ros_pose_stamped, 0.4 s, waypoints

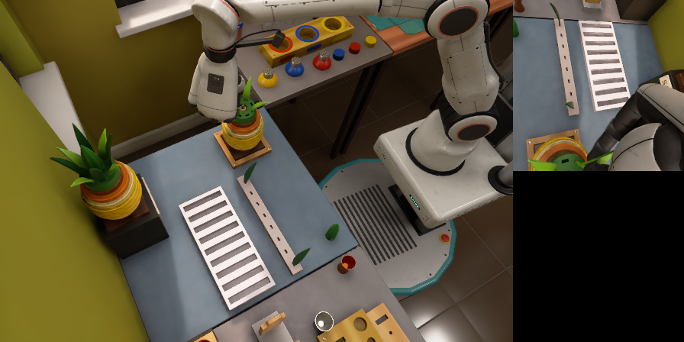R 587 -240 227, -29 -37 -88, 55 69 -47, 0, tips 21 55 176, 23 74 178, 9 64 89, -15 61 79, -31 60 72. Base. Camera 793 313 982, -22 -43 -88, -92 39 4
pose: {position: {x: 0.5866, y: -0.2401, z: 0.2273}, orientation: {x: -0.321, y: -0.916, z: 0.228, w: 0.080}}
gripper: {position: 0.0000}
thumb: {thumb_x: 0.0211, thumb_y: 0.0548, thumb_z: 0.1759}
index: {index_x: 0.0234, index_y: 0.0742, index_z: 0.1783}
middle: {middle_x: 0.0092, middle_y: 0.0643, middle_z: 0.0891}
ring: {ring_x: -0.0147, ring_y: 0.0612, ring_z: 0.0793}
little: {little_x: -0.0313, little_y: 0.0597, little_z: 0.0722}
base: {forward: 0.0000, left: 0.0000, turn_left: 0.000}

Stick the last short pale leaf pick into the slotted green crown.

pose: {position: {x: 0.5870, y: -0.2408, z: 0.2210}, orientation: {x: -0.323, y: -0.916, z: 0.228, w: 0.072}}
gripper: {position: 0.0003}
thumb: {thumb_x: 0.0222, thumb_y: 0.0663, thumb_z: 0.1723}
index: {index_x: 0.0254, index_y: 0.0613, index_z: 0.1736}
middle: {middle_x: 0.0092, middle_y: 0.0644, middle_z: 0.0890}
ring: {ring_x: -0.0146, ring_y: 0.0610, ring_z: 0.0793}
little: {little_x: -0.0304, little_y: 0.0592, little_z: 0.0727}
